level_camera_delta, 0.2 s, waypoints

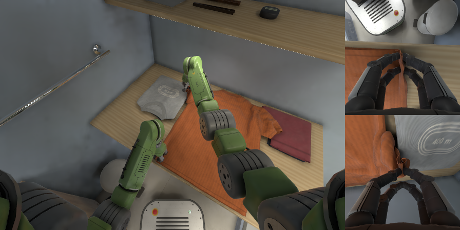R 108 626 675, 7 88 47, -89 -16 42, 0, tips 18 -7 147, 18 8 149, -18 5 148, -18 -4 148. L -75 724 264, 0 100 -1, -87 1 49, 0, tips 18 4 147, 18 -12 148, -18 -9 148, -18 7 148. Base. Head 0 54. Camera 747, 0 81 58, 100 0 0

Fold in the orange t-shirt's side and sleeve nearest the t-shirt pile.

R501498500t500537474i500449455m500451456r500549455 L501496499500500500501t500466473i500551459m500551457r500451457 B500500500
